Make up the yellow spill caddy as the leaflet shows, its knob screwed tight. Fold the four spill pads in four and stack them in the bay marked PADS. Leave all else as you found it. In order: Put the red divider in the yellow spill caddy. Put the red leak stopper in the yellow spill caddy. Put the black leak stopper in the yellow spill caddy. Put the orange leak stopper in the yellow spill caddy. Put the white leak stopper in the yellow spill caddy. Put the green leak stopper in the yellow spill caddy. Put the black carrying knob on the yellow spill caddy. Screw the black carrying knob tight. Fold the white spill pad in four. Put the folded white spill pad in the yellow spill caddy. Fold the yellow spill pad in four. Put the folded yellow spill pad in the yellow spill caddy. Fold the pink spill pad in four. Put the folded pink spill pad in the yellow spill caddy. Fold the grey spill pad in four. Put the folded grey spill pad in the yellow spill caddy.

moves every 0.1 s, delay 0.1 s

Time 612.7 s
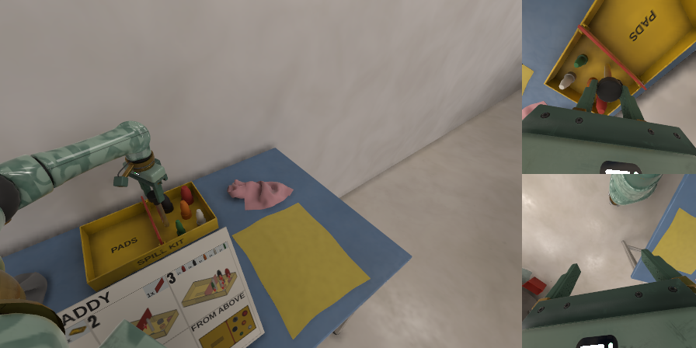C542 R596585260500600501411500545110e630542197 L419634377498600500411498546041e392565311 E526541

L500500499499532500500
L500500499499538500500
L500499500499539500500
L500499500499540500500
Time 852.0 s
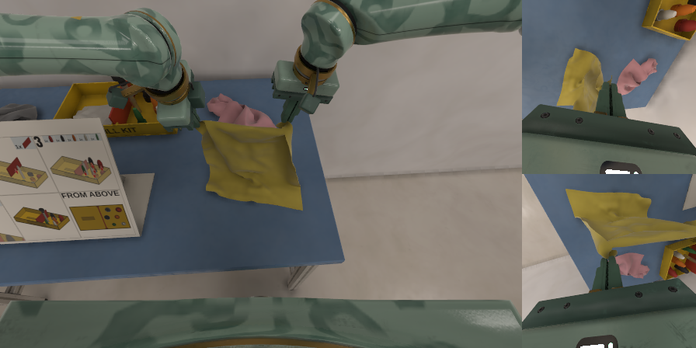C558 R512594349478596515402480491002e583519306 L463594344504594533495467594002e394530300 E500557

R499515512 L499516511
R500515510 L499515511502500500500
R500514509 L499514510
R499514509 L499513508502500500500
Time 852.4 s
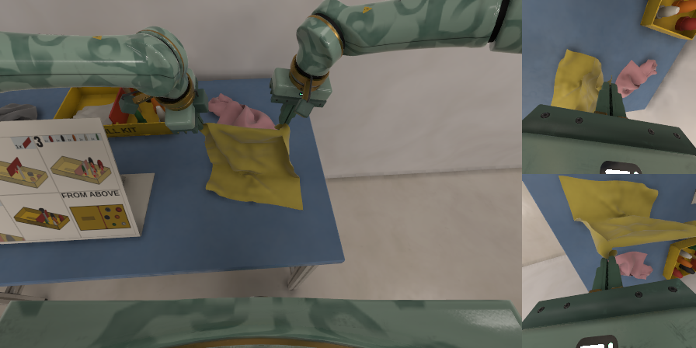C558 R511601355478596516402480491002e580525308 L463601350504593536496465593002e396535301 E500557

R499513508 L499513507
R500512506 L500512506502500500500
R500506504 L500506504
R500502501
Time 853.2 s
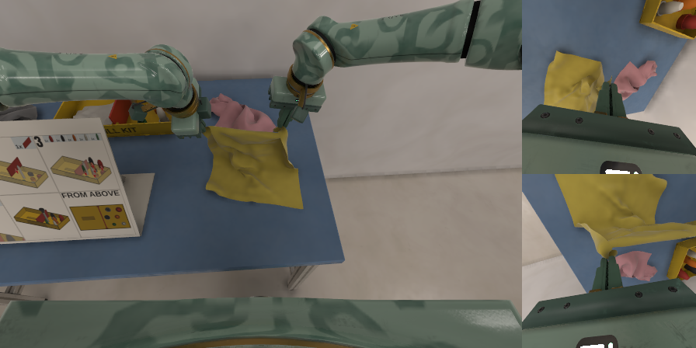C558 R511608359478596516402480491002e577530309 L463607354504592538496462592002e397539302 E500557

hold
R500499499
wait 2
R501500500 L500501500
R502504501500501500500 L502504504500501500500
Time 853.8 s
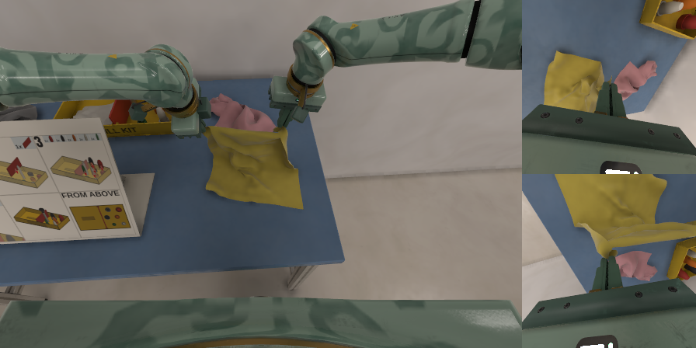C558 R511608359478596516402480491002e577529309 L463607354504592538496462592002e397539302 E500557

R504508503 L503508509500503500500
R505510503501501499500 L504510510500504500500
R505510501 L504510509500504500500
R505510497501500499500 L504510507501504500500
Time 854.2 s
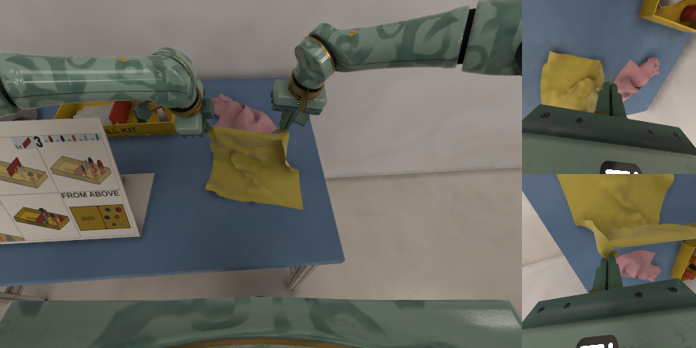C558 R513611360479596517402480492002e577531309 L464611358505593537500463593002e399542303 E500557

R506510495501499499500 L505510504501505500500
R507510490500499498500 L506510499500506500500
R507510484498499497500 L506509494500505500500
R506509481497497496500 L506510490500505500500
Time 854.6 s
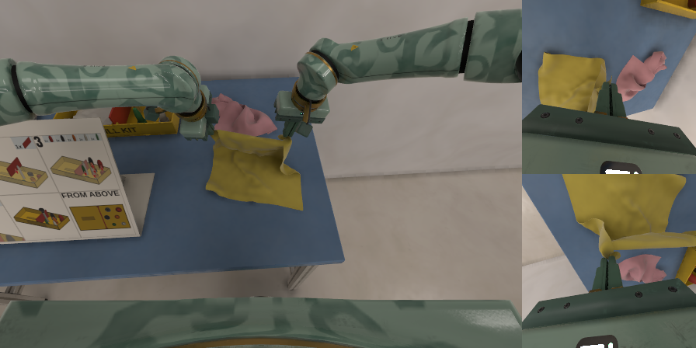C558 R516616357481597517402483491002e579533309 L466616359508593537507462592002e401545304 E500557

R505509480496496497500 L505510487500504500500
R504510479496495497500 L504510485500503500500
R503511479497494497500 L503510485500502500500
R502510480497493498500 L502511484500502500500
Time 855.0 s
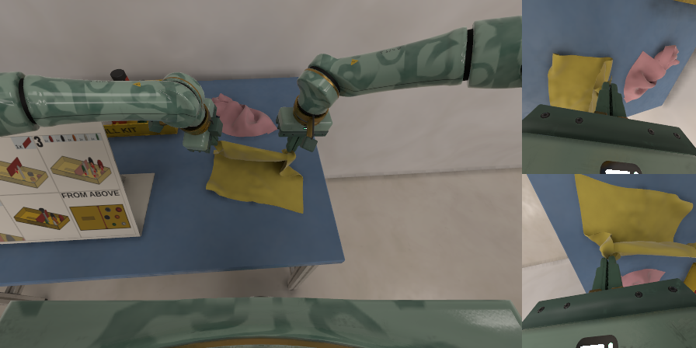C558 R517621348485598511402487485002e580533308 L469620353510593536513463592002e400548303 E500557

R502511480497493498500 L501511483
R502512481498493498500 L501511483501501500500
R502512481498493498500 L501513483
R501513482498493498500 L501514484500501500500
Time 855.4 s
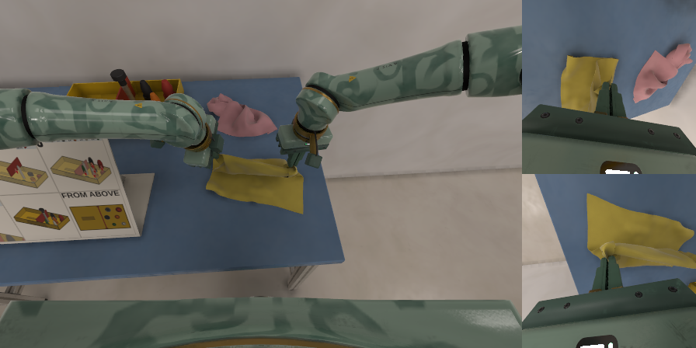C558 R518626340487599506404489476002e581535308 L469625346511592537514462591002e399551301 E500557

R500514483498493498500 L500514485e499505498
R500514485499493498500 L499514486
R500513486499493498500 L499513486
R500513486500493499500 L499513487
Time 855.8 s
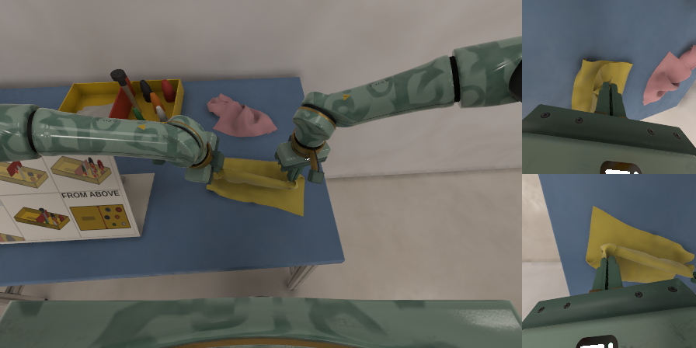C558 R518632333489599503406491466002e580537309 L469632340512592536515462591002e398554300 E500557

R500513487500493499500 L499513488
R501512489500494499500 L499512489
R501511490501494499500 L499512490
R500510491501495499500 L499511491
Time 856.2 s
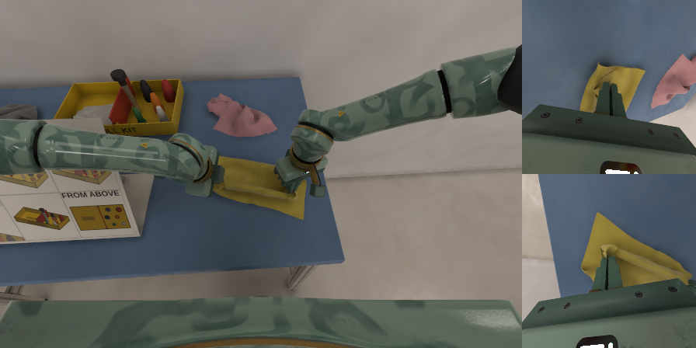C558 R518638328490599502410492457002e579540309 L469637335512592536515462591002e397558299 E500557

R500509492500496499500 L499509492
R501505495 L499504496
R501501498500499499500 L499501499
L499500500
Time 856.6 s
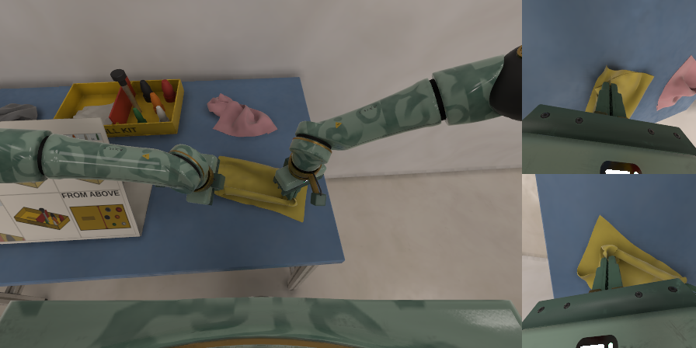C558 R518641326491600502412493453002e578542309 L469641332512592536515462591002e397561298 E500557

hold
L499499500
R501494502 L500493502500499500500
R501486505 L501485505499498500500
R501480508 L501480509498497500500
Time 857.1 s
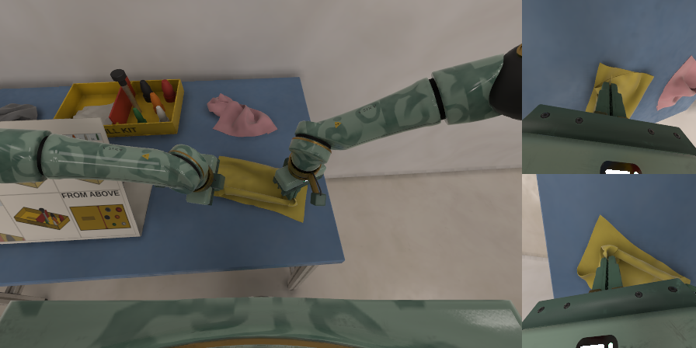C558 R517640326491600502412493452002e578541309 L469640332512592536514462592002e397560298 E500557

R501478510 L502478512498496500500
R502479513 L503479514498496499500
R502482515500501499500 L504480516498496499500
R502483518500502499500 L504482520497496499500
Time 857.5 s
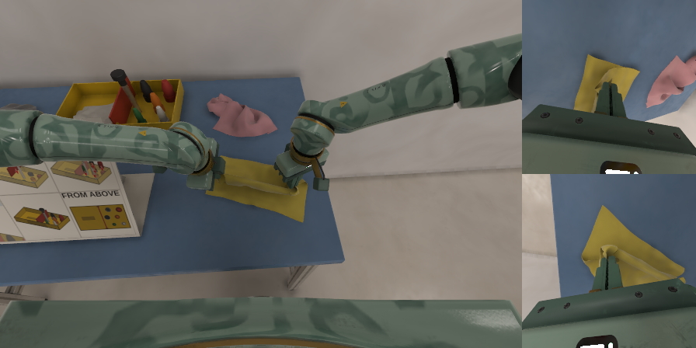C558 R518632330491600502412493452002e579536309 L470631337511593534509465593002e398555300 E500557

R503485521501503500500 L504485523497496499500
R504488524502503500500 L504488525497496499500
R505492525503503499500 L504492526498496499500
R504499524503503499500 L504498525499495498500
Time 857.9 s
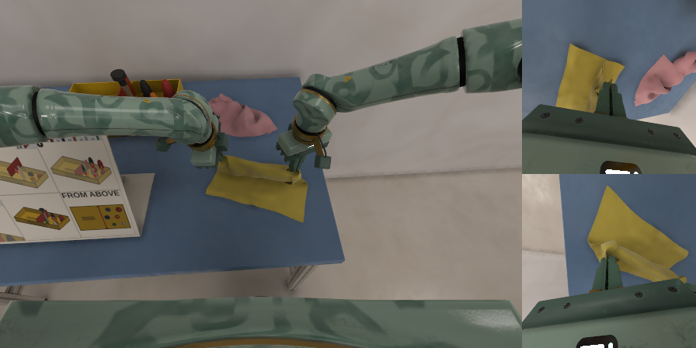C558 R519625339492600503410494456002e579533309 L472625346510595530503470595002e402551303 E500557

R503505522502503499500 L503504522500495497500
R503510519502502500500 L502509519502496496500
R502512517503502500500 L502512517503496495500
R501509511 L501510510
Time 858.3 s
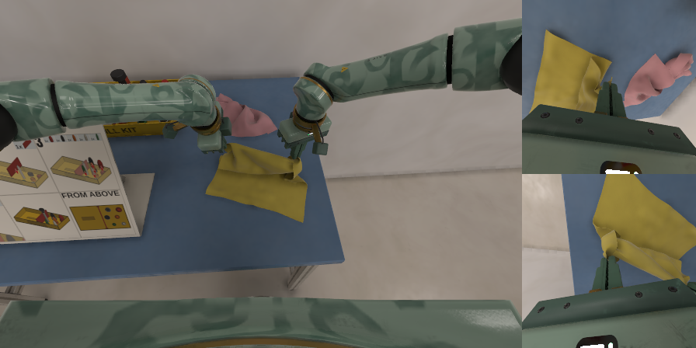C558 R521627349493600506409496460002e576535310 L474626357512595530495470595002e407552305 E500557

hold
hold
L499500499500499500500
hold
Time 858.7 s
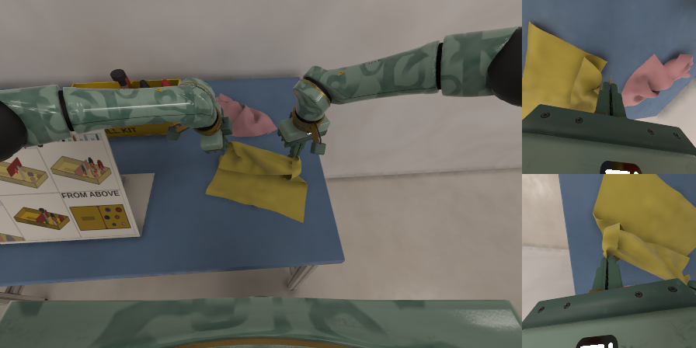C558 R521629352493599508408497461002e575537310 L474629359514594532493469595002e408555305 E500557

hold
R501500499500500500526 L500499500500500500525
hold
hold
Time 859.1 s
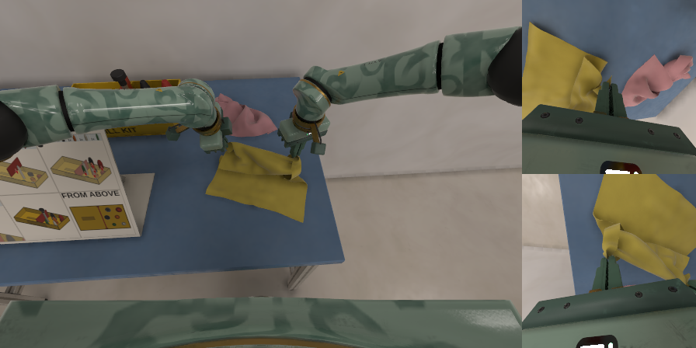C558 R521629352493599508408497461005e575537310 L474629360514594532492469595017e408555305 E500557

hold
hold
hold
hold
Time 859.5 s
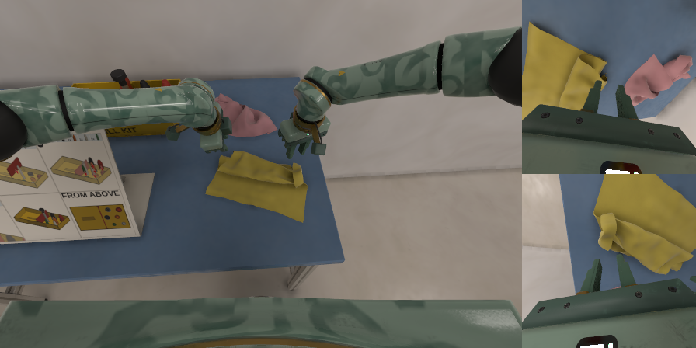C558 R522629352493599508408497461028e575537310 L474629360514594532492469595027e408555305 E500557

hold
R500496497 L499497497499499500500
R501491492499499499500 L497491494497497500500
R502490487 L496489491495495500500
R502492483498499498500 L495492489495493500500
R502497480497498498500 L495497485495492500500e496492500
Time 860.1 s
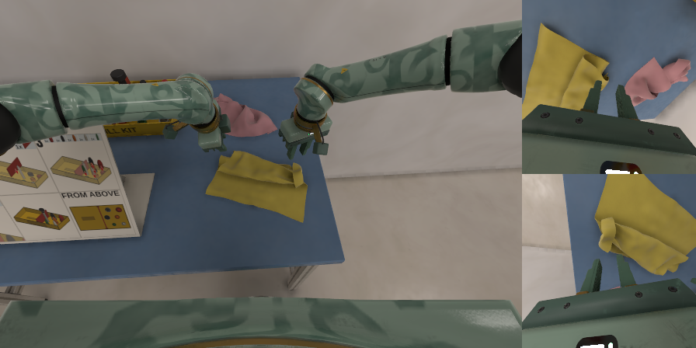C558 R522626349494600508408497460028e577534309 L473626357513595528488473596027e406553305 E500557

R502500477497498499500 L494500482494492499500
R502502473497499499500 L494502479494491499500
R502503471498499499500 L495503477494491500500
R501504470498498499500 L496504477494491500500
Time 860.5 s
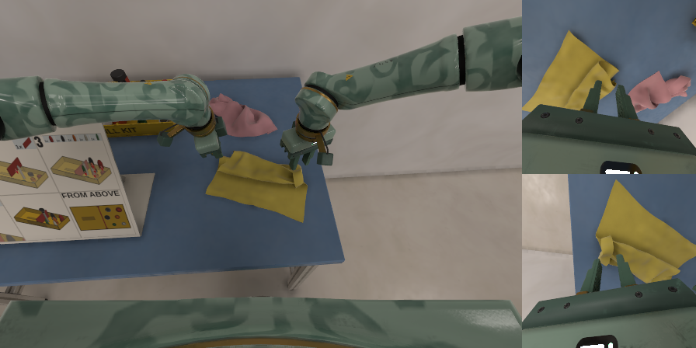C558 R523626339496600503409498458028e579532309 L470626350510597522476481595027e404550304 E500557

R500505472498498499500 L496506478494491501500
R499507475 L496508479494492501500
R499509477499499499500 L497510480495493501500
R499511478499498498500 L497512482496494501500
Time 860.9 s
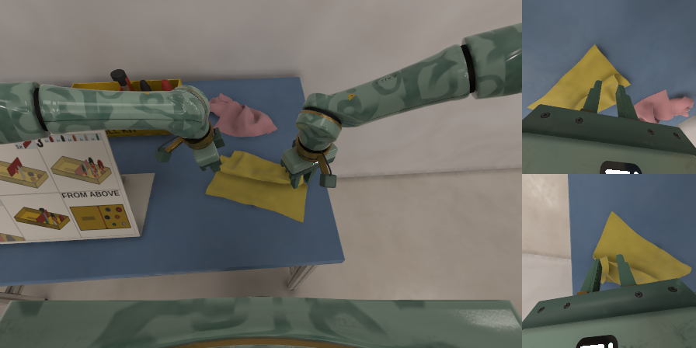C558 R523629327497600501410498456028e580532308 L468628340507599515463489592027e402551303 E500557

R499513480 L498513484497494501500
R499514482500498499500 L498513486497495502500
R499513485500498499500 L499513487497496502500
R500510489 L499510491498497501500
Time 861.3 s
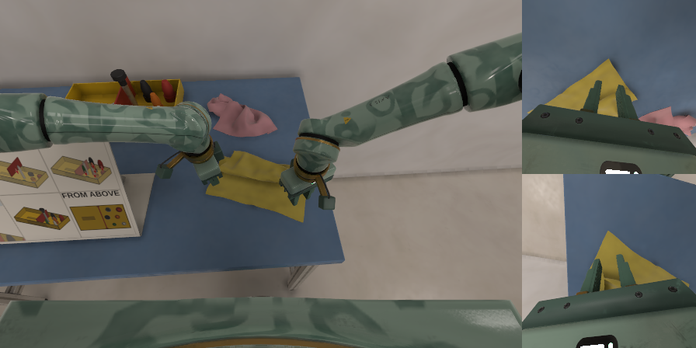C558 R522635319499600501411499454028e579535309 L467634334504599510455493589027e402553303 E500557

R500504495 L499504496
hold
hold
hold
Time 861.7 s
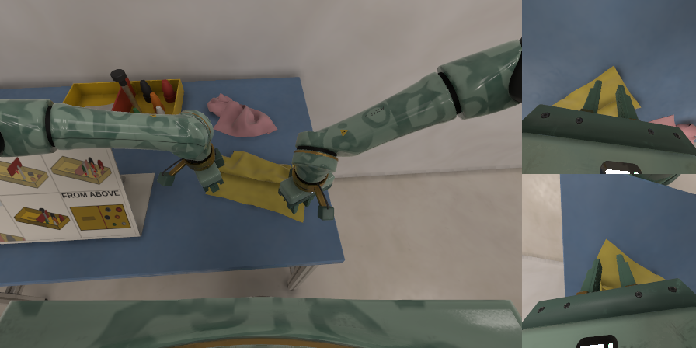C558 R522637316500600500412500453028e578537309 L466637331503600508453494588027e402554302 E500557

R500503500 L500502500
R500506499 L499506500
R500509499 L499509500
R500511499 L499511501
R501512498 L499512501
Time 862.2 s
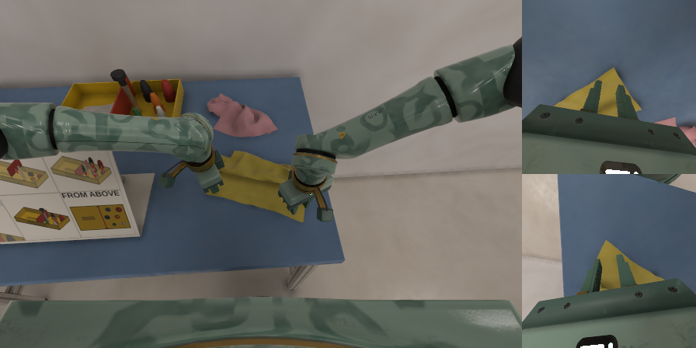C558 R522640316500600500412500453028e577538309 L466639331502600508453494588027e403556302 E500557

R501512498 L498512500
R500510499e500512499 L499510500
R500507499e503512498 L499507500
Re503508498
